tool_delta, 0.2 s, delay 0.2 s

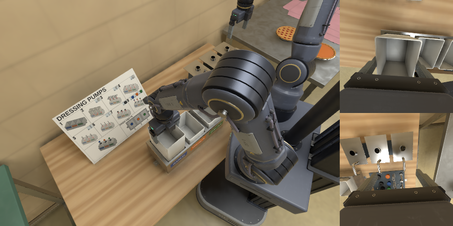R 323 603 902, 0 100 0, 77 0 64, 110. L -48 690 361, 0 100 0, 76 0 65, 100. Base. Camera 906, -4 83 55, 100 5 0

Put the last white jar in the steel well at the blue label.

R500500500500500500500 L500500514500500500490 B500500500
